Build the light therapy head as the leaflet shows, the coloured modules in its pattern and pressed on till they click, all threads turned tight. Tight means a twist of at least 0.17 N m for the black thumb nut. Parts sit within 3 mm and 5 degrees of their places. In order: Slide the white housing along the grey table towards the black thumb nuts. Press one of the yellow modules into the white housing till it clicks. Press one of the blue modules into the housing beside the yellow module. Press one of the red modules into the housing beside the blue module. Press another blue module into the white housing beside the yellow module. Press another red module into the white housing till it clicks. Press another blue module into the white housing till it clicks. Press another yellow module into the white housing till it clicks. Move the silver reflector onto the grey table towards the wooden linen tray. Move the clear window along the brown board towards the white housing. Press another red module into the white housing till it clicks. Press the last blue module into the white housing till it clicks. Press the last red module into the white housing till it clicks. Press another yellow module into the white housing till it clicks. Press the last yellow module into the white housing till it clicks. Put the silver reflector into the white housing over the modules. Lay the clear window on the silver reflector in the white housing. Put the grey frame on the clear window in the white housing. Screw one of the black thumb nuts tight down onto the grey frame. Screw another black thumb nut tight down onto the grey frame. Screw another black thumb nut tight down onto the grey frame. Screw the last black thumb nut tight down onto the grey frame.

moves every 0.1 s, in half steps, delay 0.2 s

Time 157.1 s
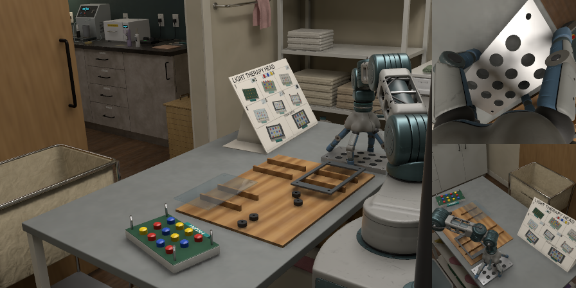C518 R612652653500600499434499425124t500429658i615500645m500572658r385500646e608569584

R413434426500504500500
R405452419498504500500
R401468416498504500500
R397478415498504500500e470456438
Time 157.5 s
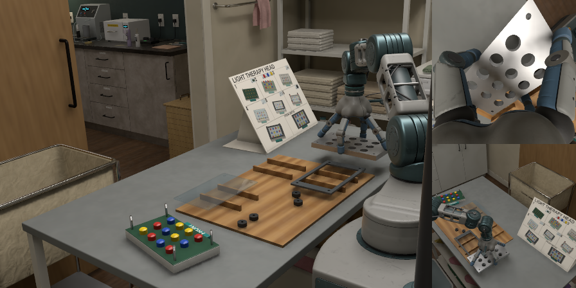C518 R600637644500600501432501427124t500429658i615500646m500572658r385500646e603554573

R397486413498504502500
R397492413498504502500
R395496415498504502500
R393498413498504500500
